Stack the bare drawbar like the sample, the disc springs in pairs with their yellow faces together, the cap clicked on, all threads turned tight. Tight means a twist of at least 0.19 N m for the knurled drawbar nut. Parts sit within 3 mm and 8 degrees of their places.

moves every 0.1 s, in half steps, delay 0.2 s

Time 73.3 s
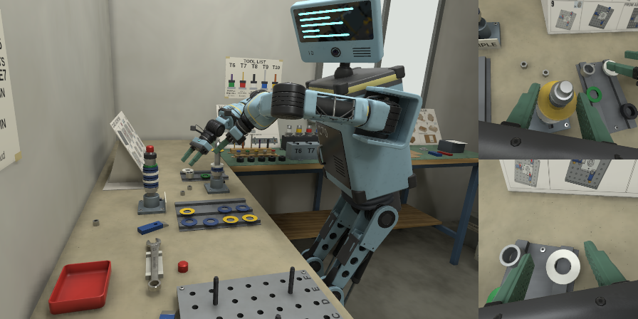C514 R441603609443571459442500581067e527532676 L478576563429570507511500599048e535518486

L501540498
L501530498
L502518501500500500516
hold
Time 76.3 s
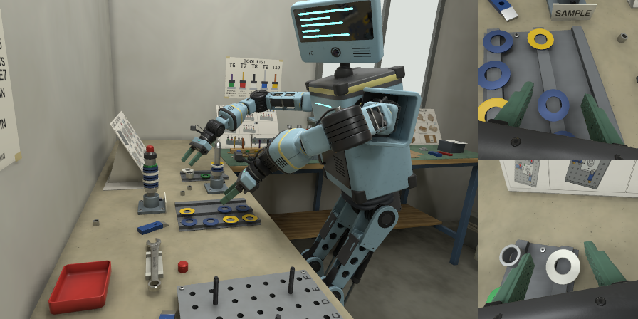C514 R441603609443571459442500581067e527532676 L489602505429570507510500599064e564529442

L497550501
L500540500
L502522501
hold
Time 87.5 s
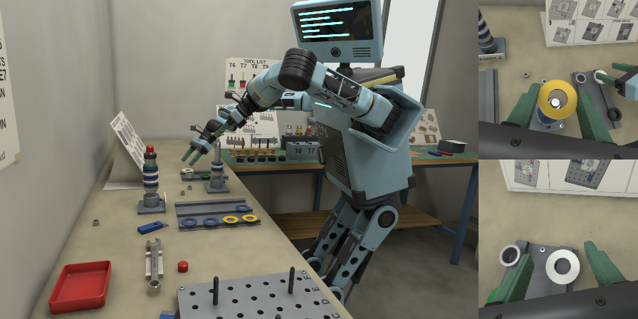C514 R441602609442571459442500581067e527532676 L478558563429570507511500599048e540495490

hold
hold
hold
L498502499
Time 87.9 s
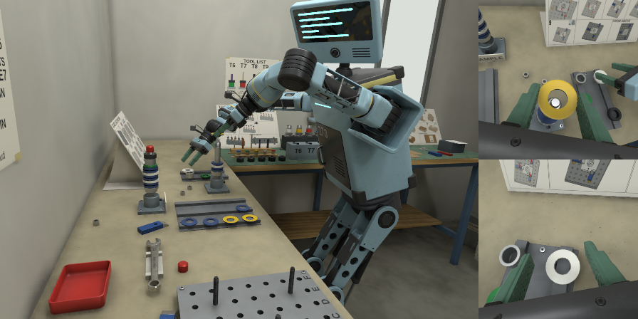C514 R441603609442571459442500581067e527533676 L478558563429570508511500599048e540496489

hold
hold
hold
L503524499
L503544499
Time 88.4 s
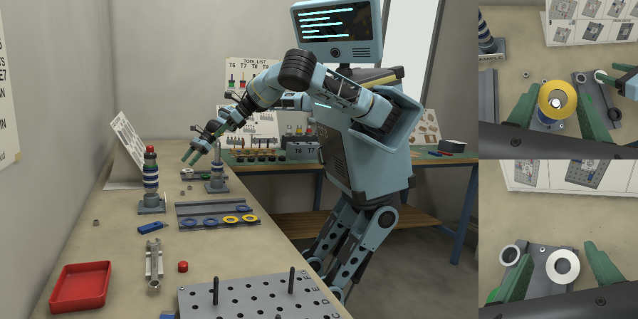C514 R441603609443571459442500581067e527533676 L478558563429570508511500599048e540496489

L503538499
L502520501
L500514500
L500516500
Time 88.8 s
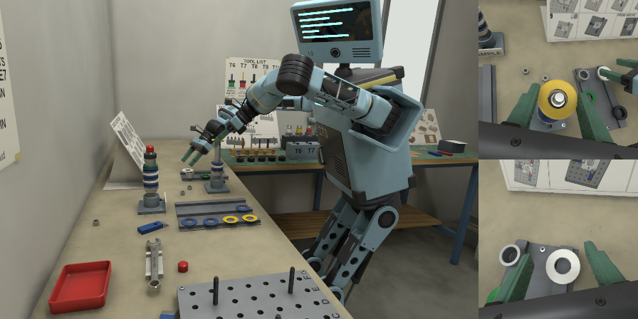C514 R441603609443571459442500581067e527533676 L479565563429570508511500599048e538499490

L500520500
L500526500
L500532500
L500536500
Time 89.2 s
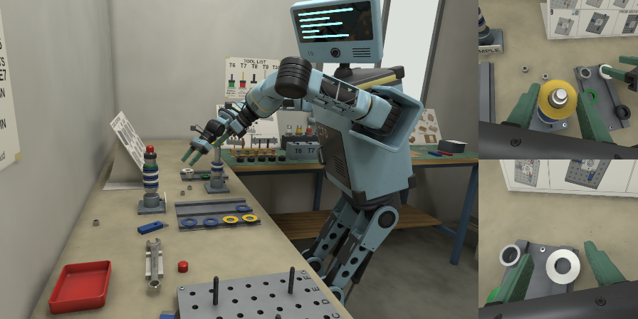C514 R441603609443571459442500581067e527533676 L479568563429570508511500599048e538502490

L500538500
L500538500
L500538500e494518506
L500536500
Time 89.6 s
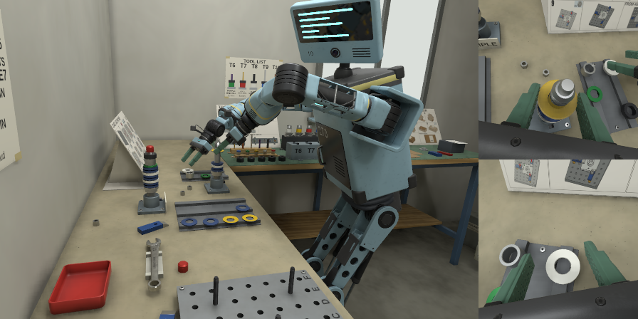C514 R441603609443571459442500581067e527533676 L479576563429570507511500599048e536506491

L503526499
L503518499500500500516
hold
L500502500
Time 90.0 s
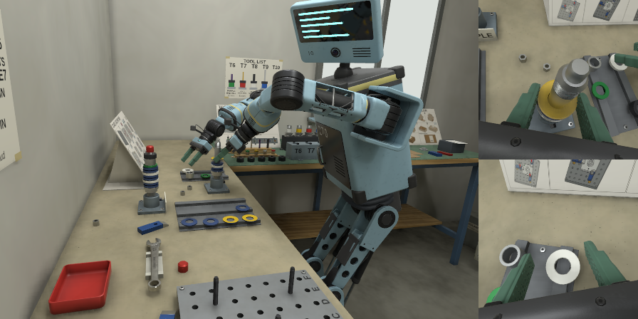C514 R441603609443571459442500581067e527533676 L479584563429570508511500599048e535511492

hold
hold
hold
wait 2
L500498500
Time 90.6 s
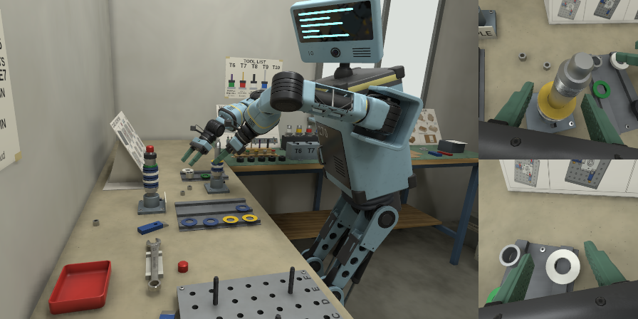C514 R441603609443571459442500581067e527533676 L479585563429570508511500599064e534511492

hold
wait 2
L521496496
L544496489
L559500468
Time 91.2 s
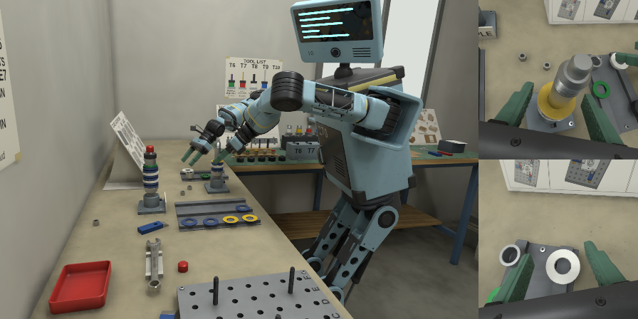C514 R441603609443571459442500581067e527533676 L479584563429570508511500599064e534511492

L565510446
L559520428
L548528419
L542532415e530508427
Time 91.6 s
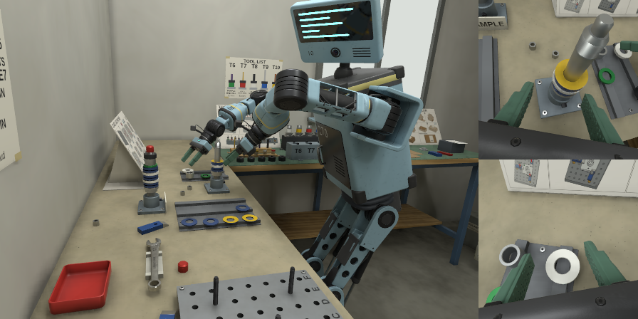C514 R441603610443571459442500581067e527532676 L490585556429570508511500599064e537510484

L535534414
L528534410e545532413
L522536408499500497500e560560396
L516536407e573564397
